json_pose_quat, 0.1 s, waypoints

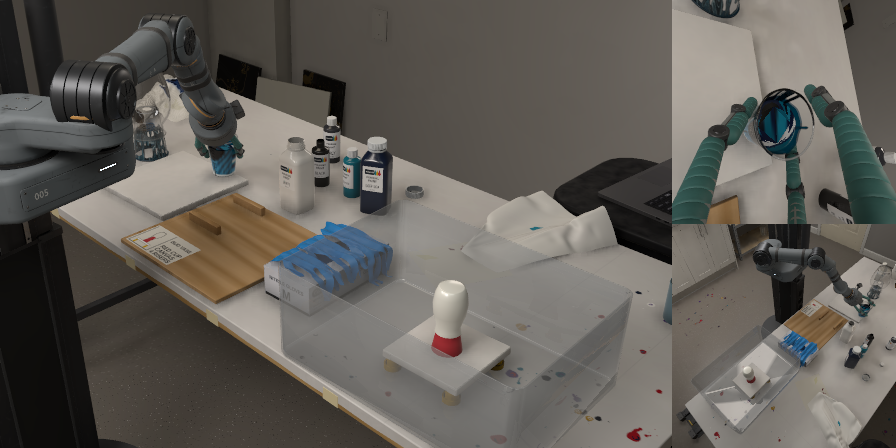R -126 647 82, -46 59 -66, -40 53 75, 76. Base. Camera 1265 -684 904, -54 69 -48, 79 62 0
{"arm": {"position": [-0.126, 0.647, 0.082], "rotation": [0.134, 0.291, -0.865, -0.387], "gripper": 0.076}, "base": [0.000, 0.000, 0.000]}

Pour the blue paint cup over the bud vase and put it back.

{"arm": {"position": [-0.120, 0.639, 0.122], "rotation": [0.132, 0.291, -0.865, -0.387], "gripper": 0.074}}
